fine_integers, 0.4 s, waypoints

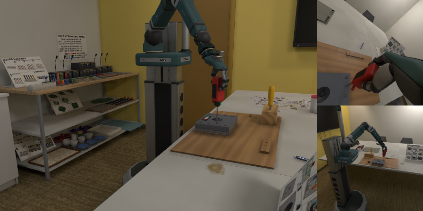R 468 511 231, 1 -2 -100, 62 79 -1, 36, tips 14 20 124, 24 71 125, 7 72 125. Base. Camera 1638 762 416, -88 -41 -22, -42 91 -1
46803,51150,23075,10209,29531,-270,3576,1359,2040,12419,2418,7058,12510,681,7173,12537,0,0,0

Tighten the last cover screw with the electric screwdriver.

46853,51051,22708,10238,29569,-286,2072,2102,5354,11400,2173,5516,12104,532,5631,12021,-13,0,-1
